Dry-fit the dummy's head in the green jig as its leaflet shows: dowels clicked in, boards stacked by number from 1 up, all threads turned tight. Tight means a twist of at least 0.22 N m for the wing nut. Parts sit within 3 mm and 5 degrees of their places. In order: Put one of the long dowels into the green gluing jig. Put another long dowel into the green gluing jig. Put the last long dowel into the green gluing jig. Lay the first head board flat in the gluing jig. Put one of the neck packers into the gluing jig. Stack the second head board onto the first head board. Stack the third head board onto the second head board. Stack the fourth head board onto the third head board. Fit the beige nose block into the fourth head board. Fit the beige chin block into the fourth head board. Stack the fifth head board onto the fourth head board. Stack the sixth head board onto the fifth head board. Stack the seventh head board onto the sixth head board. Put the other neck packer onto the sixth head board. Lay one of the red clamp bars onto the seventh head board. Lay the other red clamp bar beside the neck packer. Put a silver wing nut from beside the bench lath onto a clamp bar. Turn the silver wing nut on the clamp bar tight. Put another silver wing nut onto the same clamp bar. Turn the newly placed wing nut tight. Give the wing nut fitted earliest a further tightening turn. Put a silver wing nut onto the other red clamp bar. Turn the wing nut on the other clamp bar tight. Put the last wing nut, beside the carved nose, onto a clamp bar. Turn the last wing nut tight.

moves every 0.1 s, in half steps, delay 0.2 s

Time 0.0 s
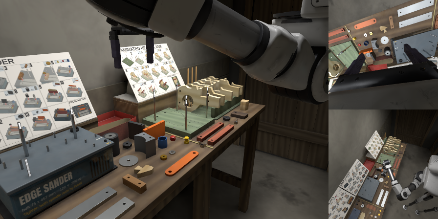C519 R479517413500600500433500426110e490479326

hold
B500499500
B501497500
B502493500
B504489500
B505485500
B506481500
B507478500
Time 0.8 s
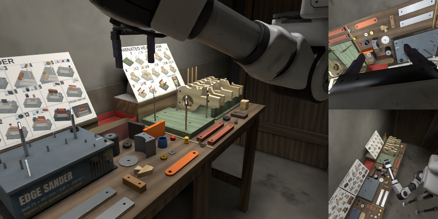C519 R480517416500600500433500426110e491479328

B508475500
B509472500
B510469500
B511466500
B512464500
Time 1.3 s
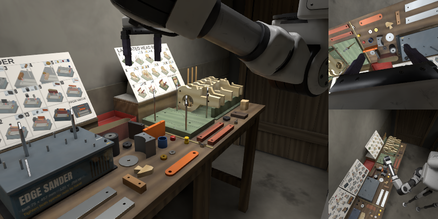C519 R485517427500600500433500426110e496479339

B513461500
B514459500
B514457500
B515456500
B515454501
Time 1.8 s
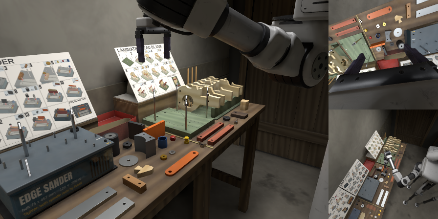C519 R493517445500600500433500426110e504479357

B515453501
B515452500
B516452500
B516452500
B516452500
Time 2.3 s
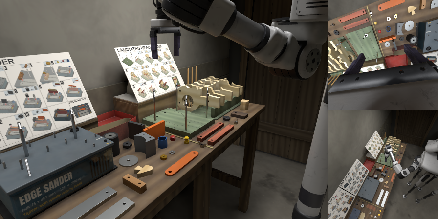C519 R503517467500600500433500425110e514479380

B515453500
B515453500
B515454500
B515455500
B514457500
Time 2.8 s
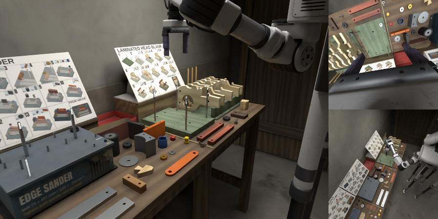C519 R513517490500600500433500425110e524479403

B513459500
B513461500
B512464500
B511466500
B510469500
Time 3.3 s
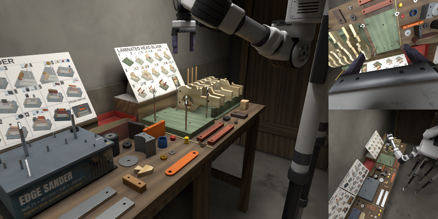C519 R522517511500600500433500425110e534479424

B510472500
B508475500
B507478500
B506481501
B505485500
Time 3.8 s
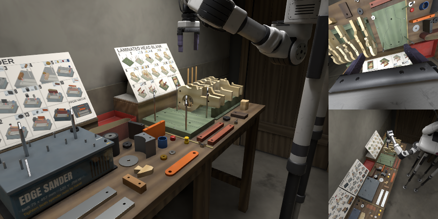C519 R528517526500600500433500425110e540479439

B504489500
B502493500
hold
hold
hold
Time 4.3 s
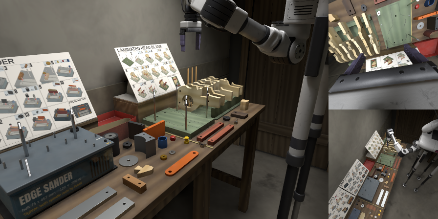C519 R531517533500600500433500425110e543479446

hold
hold
hold
hold
R502510529500500500480
R503520561500500500460
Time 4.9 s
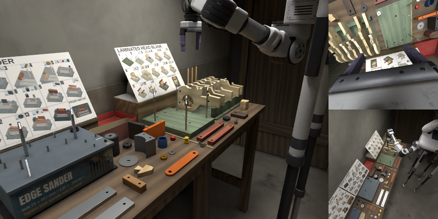C519 R532517533500600500433500425110e543479446

R505528590500498500460
R506532602500498500460
R507534609500498500500
R506534611500498500460
R506534611502498501460
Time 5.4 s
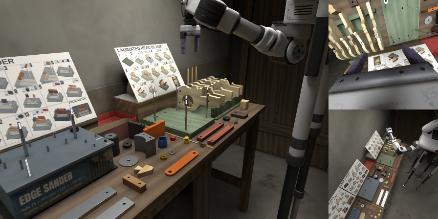C519 R532522549500600500434500425094e539480460

R506534611502498501468
R506536611
R506536611
R506536611502498501500
R506534611
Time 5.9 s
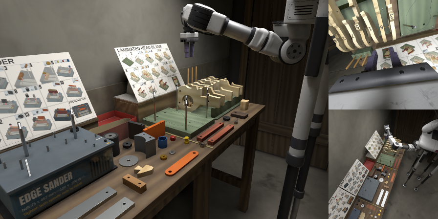C519 R534530577500600500435500424033e536483487

R506534611499498502500
R506536611499498502500
R506536606
R505538595502498501500
R503540561
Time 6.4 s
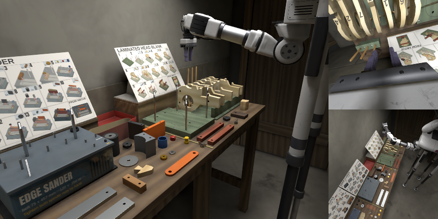C519 R536539605500600499436499423033e542490515

R500542529
R498528508
hold
hold
hold
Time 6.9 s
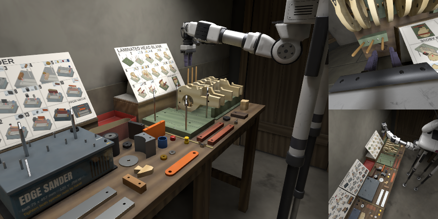C519 R536548618500600500437500422033e548496529

hold
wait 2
R502518501
R504536502
R502548501
R502548501
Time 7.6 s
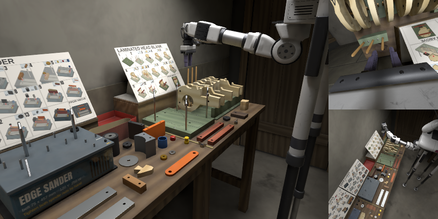C519 R537549618500600500437500422033e548497529

R500544500
R500538500
R500524500
hold
hold
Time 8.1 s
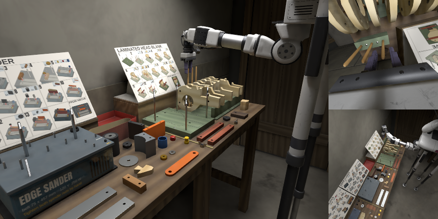C519 R537560619500600500437500422033e546502529

R500498500500500500466
hold
hold
hold
hold
hold
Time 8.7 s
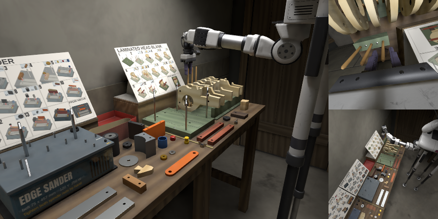C519 R537562619500600500437500422025e546503529

hold
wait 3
R499468497
R496436494
R488410479
R480404462
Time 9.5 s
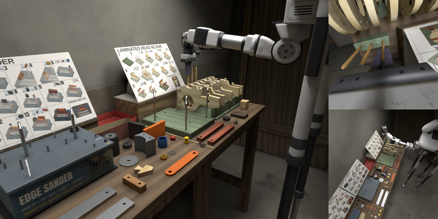C519 R537560619500600500437500422009e546502529

R474402451
R471408443
R468428437e485454442
R464452430
R458486419
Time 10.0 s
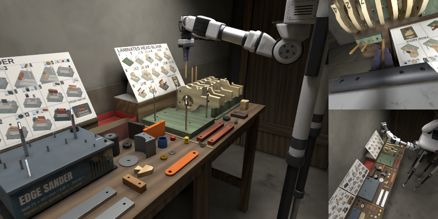C519 R532536609500600500437500422009e544490520

R453512410
R450530404
R450536402
R450540402
R450540402
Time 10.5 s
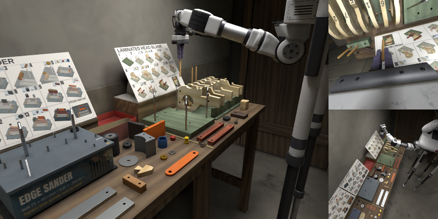C519 R521533588500600500437500422009e537486500

R450540402
R450540402500500500500
R450540402
R450538402
R450540402
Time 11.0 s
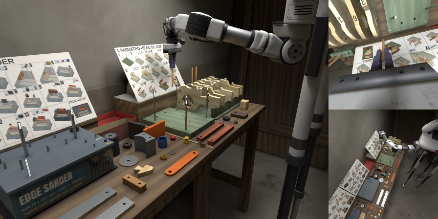C519 R508543563500600500437500422009e533491476

R450540402
R450542404
R451546407
R457548416
R465548429
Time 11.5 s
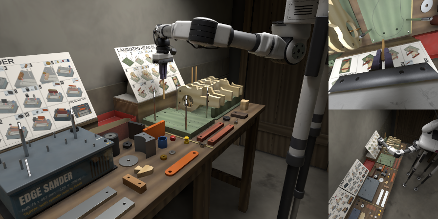C519 R495554538500600500437500422009e534497456

R478548457500500500500
R491548481
R499530497
R500512500
hold
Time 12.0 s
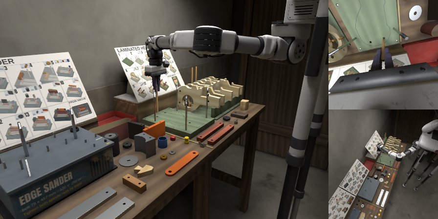C519 R488566524500600500437500422009e536503447

hold
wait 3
R499510497
R497520497499500497500
R497522497
R498518499
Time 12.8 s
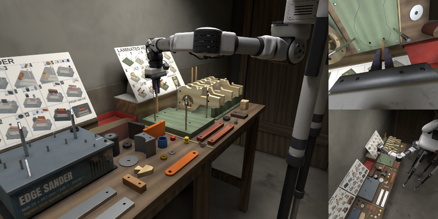C519 R488568524500600500437500422009e536504447

R500516500
R500514500
R500510500
hold
hold
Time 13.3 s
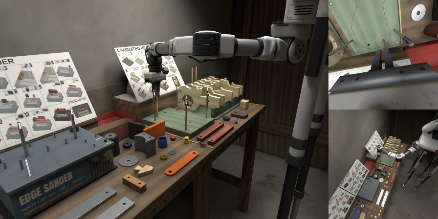C519 R487573523501600499437500422009e535507447

hold
R500508500
R500516500
R500522500
R500524500
R500524500
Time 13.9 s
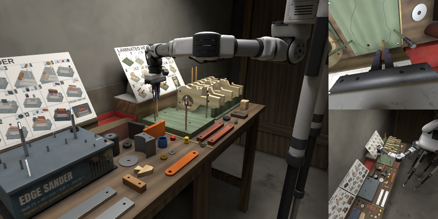C519 R487575523501600500437500422009e535507447

R500528500
R499524502
hold
R500516500
hold
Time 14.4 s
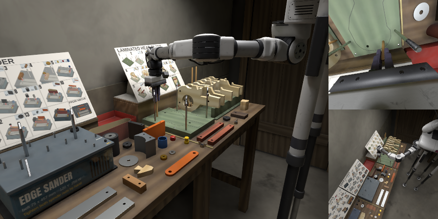C519 R487577523501600500437500422009e535509448

R500514500
R500506500
R500496500
R500494500
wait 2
R500494500500500500525
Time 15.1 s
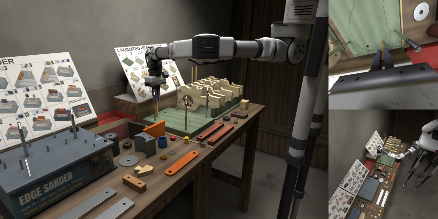C519 R487577523501600500437500422009e535509447

hold
hold
hold
hold
hold
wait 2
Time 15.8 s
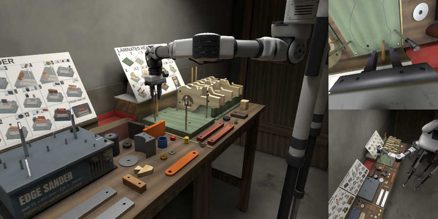C519 R487576523501600500437500422034e535508447

R502484501
R502454501
R506426511
R515412529
R527414552
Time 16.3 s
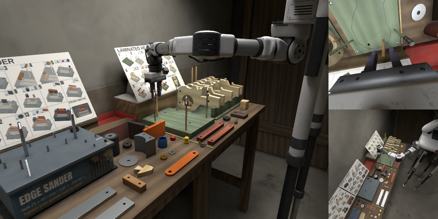C519 R488571523501600500437500422034e535506447

R535422567
R544440577
R547456588
R551474594
R553484599
